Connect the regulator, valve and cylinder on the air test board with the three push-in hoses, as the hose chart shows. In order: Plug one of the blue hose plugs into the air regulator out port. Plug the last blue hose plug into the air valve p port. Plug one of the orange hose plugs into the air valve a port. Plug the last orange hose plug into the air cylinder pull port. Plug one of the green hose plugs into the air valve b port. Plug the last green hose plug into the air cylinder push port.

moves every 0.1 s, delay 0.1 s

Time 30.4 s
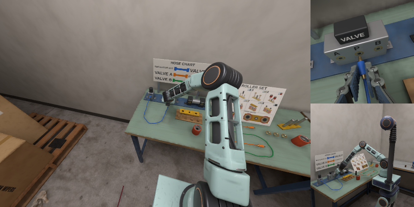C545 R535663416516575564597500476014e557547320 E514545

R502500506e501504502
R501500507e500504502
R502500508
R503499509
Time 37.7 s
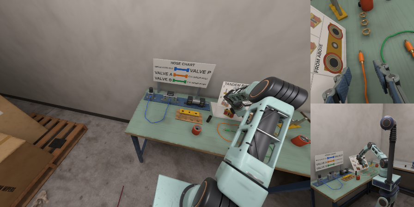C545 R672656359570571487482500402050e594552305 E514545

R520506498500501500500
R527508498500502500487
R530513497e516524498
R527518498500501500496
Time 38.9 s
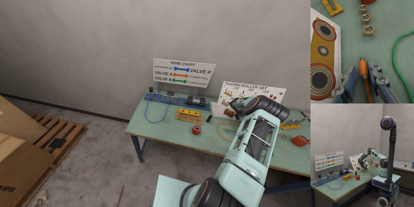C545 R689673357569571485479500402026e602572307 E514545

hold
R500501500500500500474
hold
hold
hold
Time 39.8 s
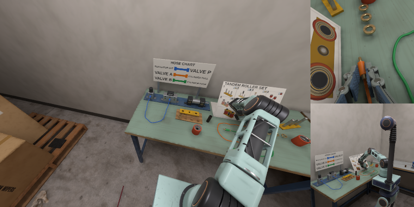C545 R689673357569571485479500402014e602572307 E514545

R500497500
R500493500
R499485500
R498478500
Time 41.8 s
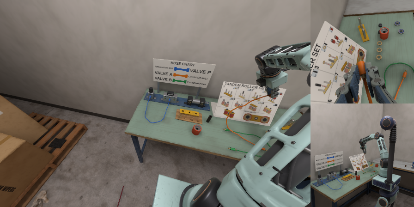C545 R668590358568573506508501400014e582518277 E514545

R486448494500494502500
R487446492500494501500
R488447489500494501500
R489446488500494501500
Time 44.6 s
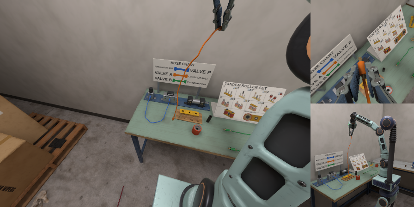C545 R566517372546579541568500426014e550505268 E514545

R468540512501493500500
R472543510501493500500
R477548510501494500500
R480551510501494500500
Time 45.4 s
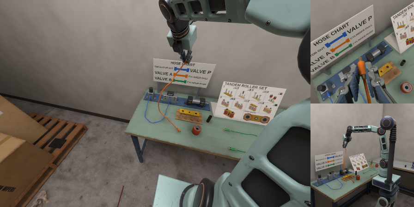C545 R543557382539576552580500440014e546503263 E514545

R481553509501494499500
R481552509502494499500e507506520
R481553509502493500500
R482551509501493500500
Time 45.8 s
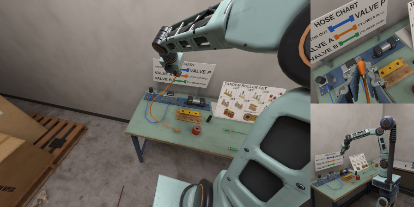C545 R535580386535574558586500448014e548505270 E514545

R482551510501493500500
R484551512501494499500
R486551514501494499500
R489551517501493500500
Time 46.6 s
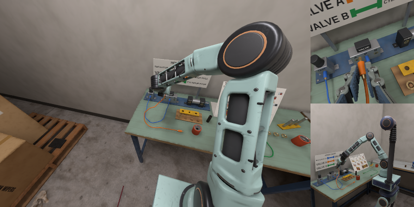C545 R523624399524571566594500466014e550521299 E514545

R501543525500495500500
R501541521501495500500
R501538517e505530523
R502535514500498500500
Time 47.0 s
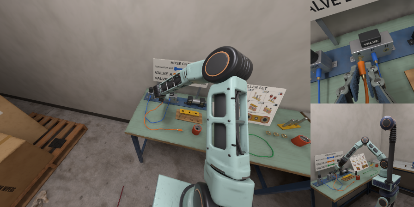C545 R523642409520571567596500472014e551535312 E514545

R502530511
R501525507
R501521503
R502516503
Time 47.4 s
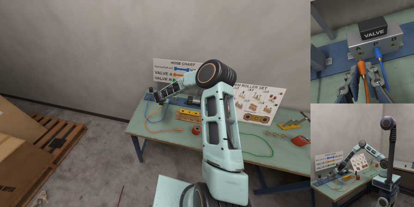C545 R523658414518571568597500475014e551546320 E514545

R502510502
R501506501
R500503500
R500501500500499500500
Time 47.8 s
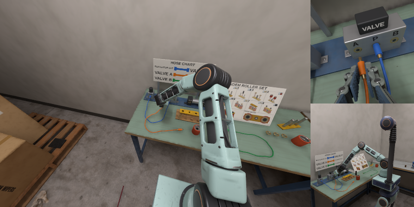C545 R524663415518571568597500475014e551549322 E514545

hold
hold
R501499504501500500500
R501498507
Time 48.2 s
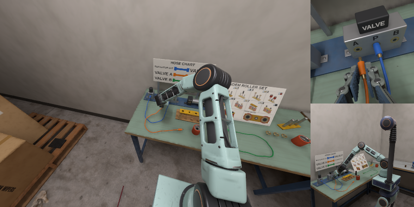C545 R524663415517571568597500475014e551550322 E514545

R502498508
R502499507501500500500
R502500506
R501500506
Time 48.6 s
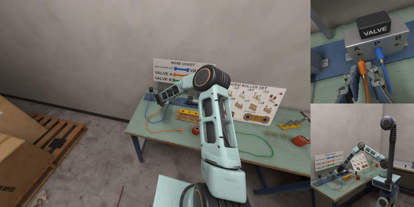C545 R524662418517570569597500475014e551550322 E514545

R501499506
R502499507
R503499508
R504499510
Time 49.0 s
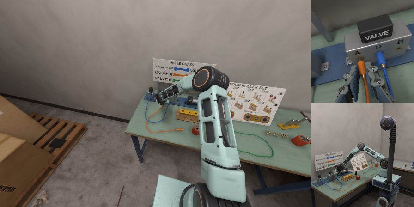C545 R525662421517570569597500475014e551551323 E514545

R505499513502500499500
R507498515e504507503
R508497516
R509496519503501499500
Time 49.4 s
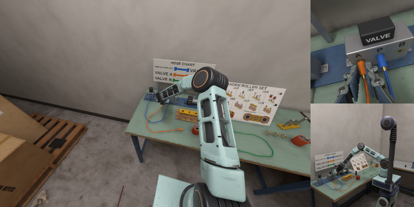C545 R526662423517571569597500476014e551553324 E514545

R510496519504501499500
R511495520
R511494521503500499500
R510493519502501499500
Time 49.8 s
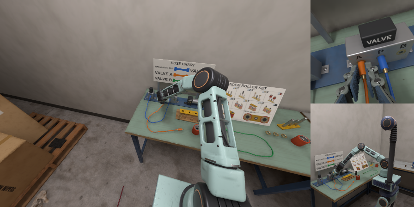C545 R526662425516571568597501476014e552553325 E514545

R510494518504501498500
R510495518507501498500
R511497517508501497500
R510498515508501497500
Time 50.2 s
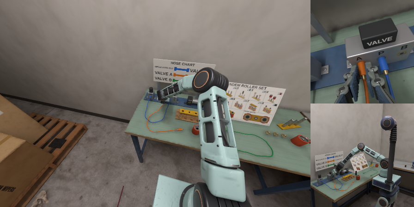C545 R526662425516572568597501476014e552553325 E514545

R507498512505501498500
R504498507501501499500
R502499503499502500500
R499499499498501500500
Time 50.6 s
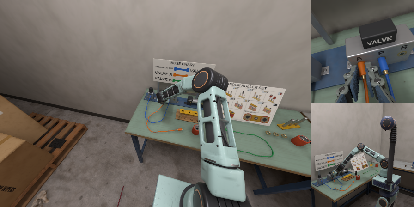C545 R526663425517569570597500477014e552553324 E514545

R499499497499501500500
hold
hold
hold
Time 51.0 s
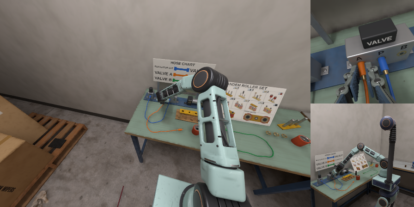C545 R525662424517571569597500476014e551553323 E514545

R499499498
R499499499
R499499499500500500510
R499499500500500500506
R500499501500501500512
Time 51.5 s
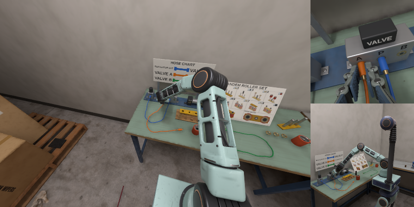C545 R525662424517571569597500476017e551553324 E514545

hold
R500498499500500500510
R499492497
R499487495
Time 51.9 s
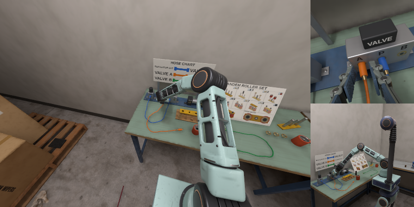C545 R525662424518571569597500475030e551553324 E514545

R498481491
R498478487499502500506
R500478481499505500500
R501482474499509500508
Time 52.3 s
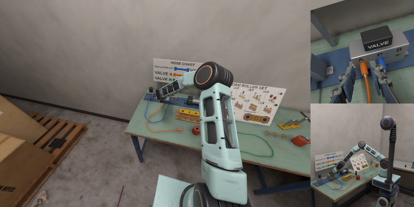C545 R525654420518571568597500474036e550546320 E514545

R503489465499515500500e493484490
R504495457499520500507e489489493
R506502450499525500500e485493496
R507506447498527500500
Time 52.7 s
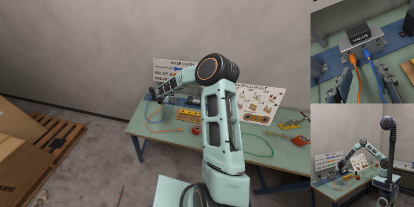C545 R526649406531571563590501455049e547538315 E514545

R507508444498528501500
R507507444499529501500
R507506445499528500500
R507507447498527501500e492504503
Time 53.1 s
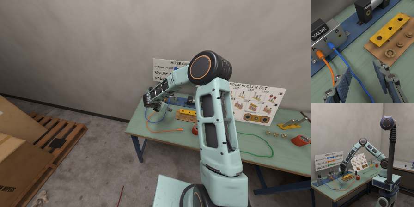C545 R528651382551573545565501424049e541536314 E514545

R507507449498527501500e496504503
R507507452498525501500e497504503
R504506459499521501500e498503502
R504504467499517500500
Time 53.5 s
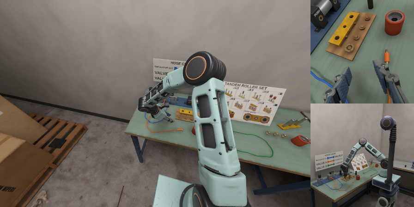C545 R531654360563575522532501405049e538537315 E514545

R503503477499512500500
R502502486499507500500
R501501493500504500500
hold
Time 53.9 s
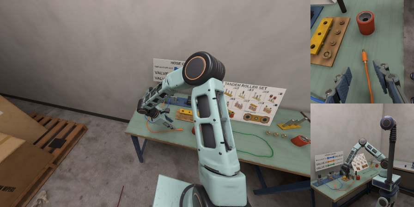C545 R532656350565575510515500401049e538537315 E514545

hold
hold
R502503501
R506506501499501500493
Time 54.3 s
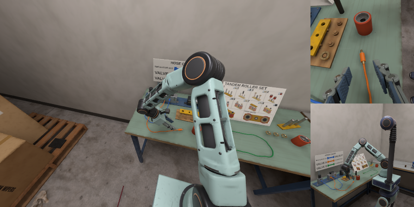C545 R532656349566575509513500401049e538537315 E514545

R512511502
R516516503500501501489
R519520504500502501500
R520522504500502500497
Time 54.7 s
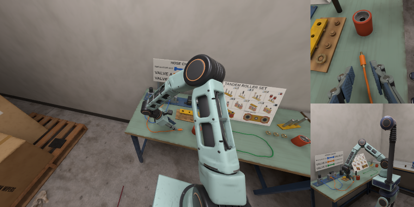C545 R538661350565575507511500401037e540540317 E514545

R518523503500501500500
R516521502500501500500
R511516502
R506512501
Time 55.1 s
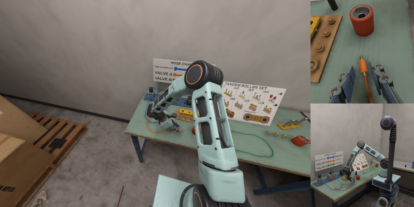C545 R546671352566575505509499400034e542545320 E514545

R503508500e504506503
R501504500
R501503500
R501503500
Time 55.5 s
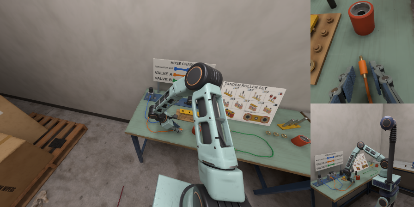C545 R547673352566575506509500400034e543548322 E514545

hold
R501503499499500500490
R501503499499500500490
R501503499499501500490
R501503498499501501473
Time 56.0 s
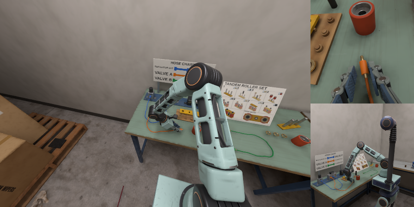C545 R547673352566575506509500400024e543548322 E514545

hold
hold
hold
R500502498499500500500
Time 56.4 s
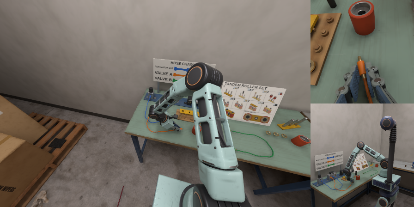C545 R547673352565575506509500400015e543548322 E514545

hold
hold
R500498498
R500493499
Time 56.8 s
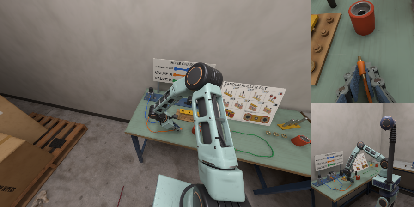C545 R547673352565575506509500400014e543548322 E514545

R502483502500498500500
R505476504500496500500
R510470509499493500500
R516466515499489500500
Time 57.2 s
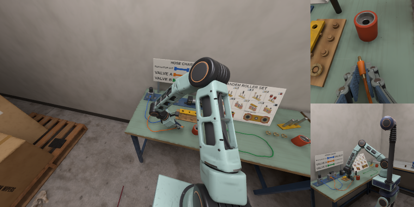C545 R548667353565576508512500401014e545542318 E514545

R522466520500484500500
R527468524500479500500e522471473
R531471527500477499500
R534475530500476500500
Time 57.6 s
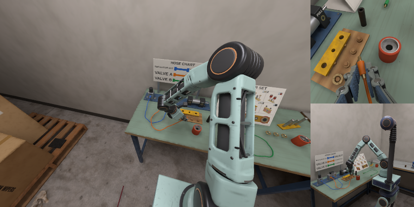C545 R559651363560576525539499408014e552530308 E514545

R535479531500476500500
R537483532501476500500
R538490531501476500500
R540496529501476500500
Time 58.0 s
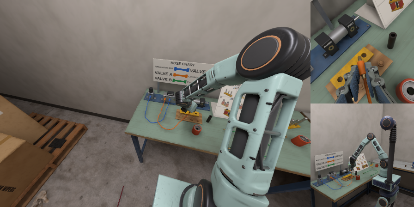C545 R574643376548576544569499427014e562521296 E514545

R543500526501476501500e533503486
R544505524500476501500e538509489
R541510520500478500500
R536515518501481500500
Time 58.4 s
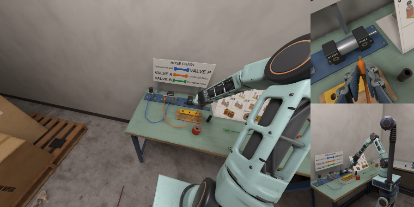C545 R593643387530576558590499456014e574522290 E514545

R529519514501485500500
R521523511501489500500
R511526509
R505527507500498501500
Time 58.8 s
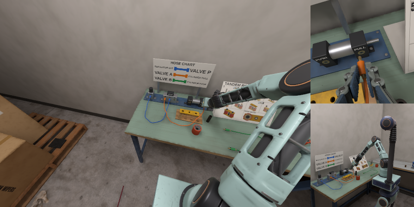C545 R604652392518575563597498475014e590531290 E514545

R502525506
R501521504500500500500
R500514502
R499508501
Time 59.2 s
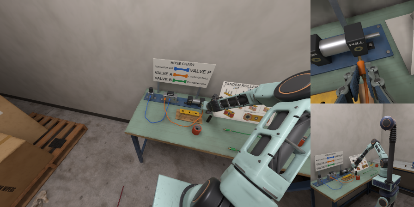C545 R605662395517576563597499476014e597541293 E514545

R500504500
hold
R500500500
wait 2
R501499504
